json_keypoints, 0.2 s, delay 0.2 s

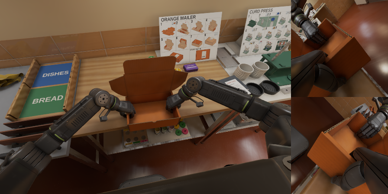R 443 -216 15, 0 -9 -100, -3 100 -9, 3, tips 14 26 104, 18 42 105, 3 42 104, -10 42 103, -24 40 92. L 447 19 21, 1 0 -100, 4 100 0, 4, tips 13 -32 103, 17 -48 104, 4 -49 105, -10 -49 102, -23 -48 91. Base. Head -10 54. Camera 125 -14 624, 58 -10 -81, -17 -98 0
{"right": {"points": [442.8, -205.3, 134.6, 443.5, -227.7, 16.1, 442.8, -204.5, 14.0], "thumb": [13.7, 26.5, 104.3], "index": [17.5, 42.2, 104.9], "middle": [3.3, 42.5, 104.2], "ring": [-10.3, 41.7, 103.4], "little": [-23.5, 40.0, 91.8]}, "left": {"points": [446.0, 19.9, 140.6, 447.8, 31.2, 20.6, 446.9, 7.5, 20.7], "thumb": [13.2, -32.2, 103.3], "index": [17.5, -48.4, 104.3], "middle": [4.1, -48.7, 104.9], "ring": [-10.0, -48.9, 101.9], "little": [-23.0, -48.3, 91.4]}, "base": [0.0, 0.0, 0.000], "head": [-0.174, 0.943]}

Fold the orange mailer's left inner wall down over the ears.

{"right": {"points": [442.3, -202.0, 131.5, 442.5, -227.4, 13.8, 442.0, -207.6, 11.2], "thumb": [13.7, 57.6, 89.4], "index": [15.7, 20.5, 92.9], "middle": [4.0, 34.6, 100.1], "ring": [-9.3, 35.7, 100.4], "little": [-22.7, 38.4, 91.1]}, "left": {"points": [446.2, 34.2, 125.2, 447.6, 29.2, 4.9, 447.0, 9.4, 7.4], "thumb": [14.2, -48.0, 96.4], "index": [17.2, -41.3, 101.3], "middle": [3.1, -44.6, 102.8], "ring": [-9.7, -46.1, 100.6], "little": [-23.0, -47.2, 91.4]}}
